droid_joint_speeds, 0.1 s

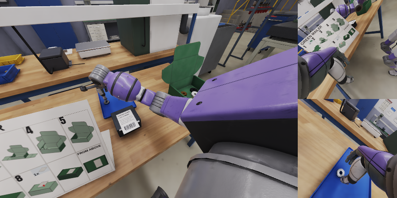R joints 71 26 -30 86 18 -83 38, 643 -223 63, 0 0 -100, 97 -26 0, 50, tips 15 15 124, 23 79 125, 6 79 125, -10 40 66. L joints 75 127 -76 130 140 -41 -81, 249 372 134, 0 0 -100, -57 82 0, 42, tips 15 -18 124, 21 -75 125, 4 -75 126, -13 -76 122. Torso joints 402. Base. Head -50 45. Camera 148 -62 484, 45 -54 -71, -77 -64 0

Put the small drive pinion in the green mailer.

[-0.14, -0.05, -0.04, -0.17, -0.11, 0.27, 0.03, 0.50, 0.000, 0.000, 0.000, 0.000, 0.000, 0.000, 0.000, 0.000, 0.000, 0.000, 0.000, 0.000, 0.01, 0.00, -0.01, 0.00, 0.00, 0.00, -0.01, 0.56, 0.000, 0.000, 0.000, 0.000, 0.000, 0.000, 0.000, 0.000, 0.000, 0.000, 0.000, 0.000, 0.000, 0.000, 0.000, 0.00, 0.00, 0.00]
